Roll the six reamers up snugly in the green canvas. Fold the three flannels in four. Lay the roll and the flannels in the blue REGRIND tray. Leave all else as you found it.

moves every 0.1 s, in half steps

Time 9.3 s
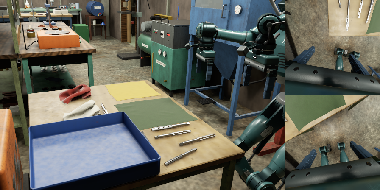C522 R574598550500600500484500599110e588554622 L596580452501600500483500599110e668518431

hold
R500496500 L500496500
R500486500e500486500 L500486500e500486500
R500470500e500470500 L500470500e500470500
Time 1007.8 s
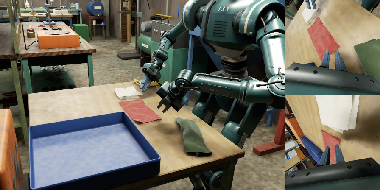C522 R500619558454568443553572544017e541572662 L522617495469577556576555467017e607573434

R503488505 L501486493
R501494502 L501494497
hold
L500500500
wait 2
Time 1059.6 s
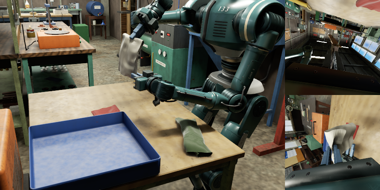C522 R489551525438567459540572557009e495539611 L492588518445500584416500445009e593605491

L500500500500500500497
hold
L500500500502500499497
hold
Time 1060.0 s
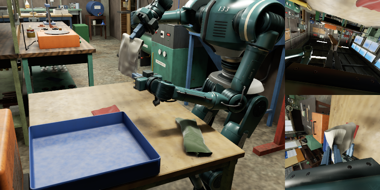C522 R489551525438567459540572557009e495539611 L492588518445500584416500445002e593605491

hold
L500500500500500500504
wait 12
L502500499496500502500
L503498496494502505500
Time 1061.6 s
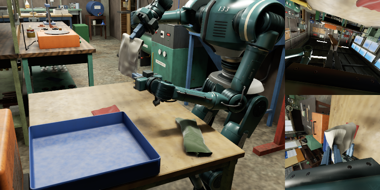C522 R489551525438567459540572557009e495539611 L492588518445500584416500445002e593605491

R500502504e501492506 L506490495489504514500
R501502506 L509484491482504522500
R500502509 L513478487474506533500
R501504511 L516476483469508540500
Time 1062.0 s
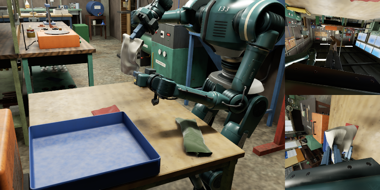C522 R489551526438567459540572557009e495538613 L494585516448503585416479449002e593604488

R501504511 L515472481467508541500
R503502510 L516472483467508541500
R503504510 L517472485467508541500
R501504511500496500500 L516472487467510541500e492494479
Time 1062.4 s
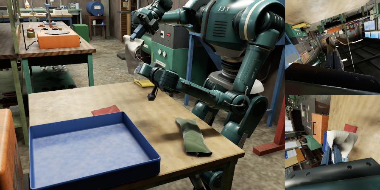C522 R490552528438567459540572557009e495539615 L498579513451509587426444464002e592603481

R500504509500490500500 L515472490467512541500
R501504511500486500500 L513472494467512541500
R501504511500482500500 L511472495469512540500
R501502511500480500500 L512472496469514540500
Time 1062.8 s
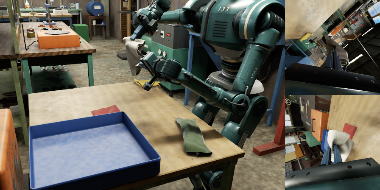C522 R490553530441567455535572560009e497540622 L500574511454515588442420484002e590601476

R501504511499480498500 L513472498466514539500
R500504509499480498500 L513472498466514539500
R502504508500478500500 L512470496466514539500
R503504510500478500500 L513470498467516541500
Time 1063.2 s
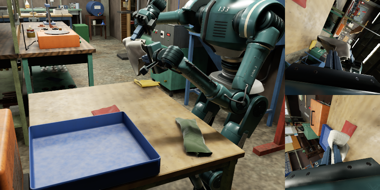C522 R490553532450567445525572565009e500541631 L503567511458526587471405514002e587597470

R503504510500478500500 L511472499469516540500
R504504507500478500500 L509472500470518538500
R503506505499478498500 L510472502470522538500
R504508504499480498500 L508472503470524538500e472476485
